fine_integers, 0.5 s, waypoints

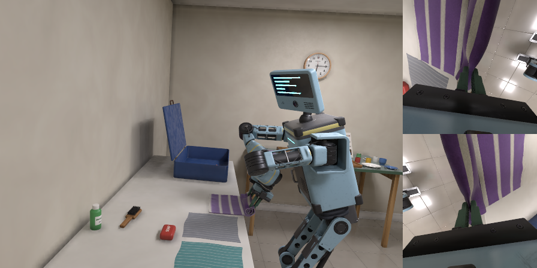R 330 -93 38, 47 0 -88, 88 1 47, 7. L 331 84 36, 46 1 -89, -89 -2 -46, 9. Base. Camera 516 1604 662, 8 -98 -16, -99 -9 6
33002,-9321,3762,19353,19600,4843,727,33120,8425,3557,-19694,19295,-4684,888,0,0,0

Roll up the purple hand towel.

34468,-9376,5237,21230,21512,1689,0,34402,8331,5128,-21595,21179,-1535,8,10,8,0
